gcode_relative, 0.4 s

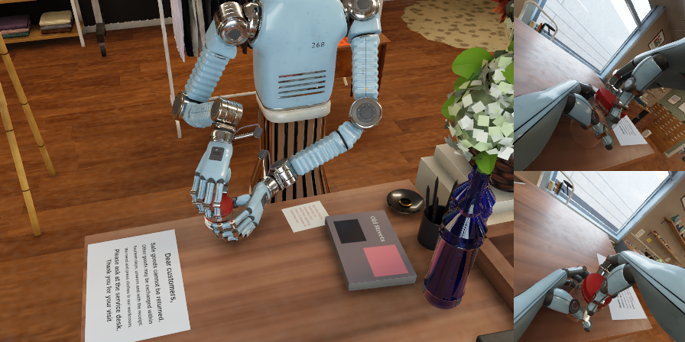R 384 -317 102, -1 0 -100, 89 -45 -1, 71, tips 16 46 128, 25 132 127, 6 133 127, -11 127 122, -27 129 106. L 381 -322 54, -24 -95 -19, -97 24 0, 81, tips 16 -38 128, 25 -135 128, 7 -136 127, -11 -137 122, -28 -134 106. Camera 1380 -442 988, -77 18 -62, 24 97 -2

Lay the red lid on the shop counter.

T1 G91 G1 X-1.8 Y-0.4 Z-0.8 A0.0 B0.2 C32.8 S55.6
T2 G91 G1 X-0.1 Y-0.2 Z0.0 A0.0 B0.0 C0.0 S65.5
